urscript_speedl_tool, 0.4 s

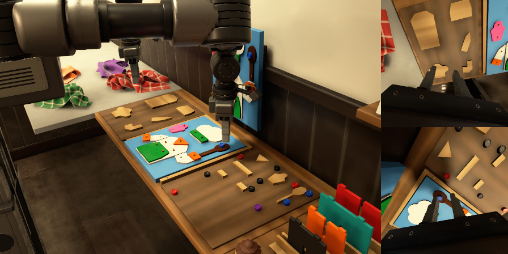R 69 534 920, 0 100 0, -16 0 -99, 29. L -220 459 1226, 0 100 0, 6 0 -100, 41. Base. Camera 607, -3 48 88, 100 6 0

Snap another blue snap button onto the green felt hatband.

speedl(in_tool([0.081, 0.121, 0.004, 0.00, 0.01, -1.21]), a=5) # right
rq_move(189) # right
speedl(in_tool([0.000, 0.000, 0.000, 0.00, 0.00, 0.00]), a=5) # left
rq_move(161) # left
set_base([0.000, 0.000, 0.000])
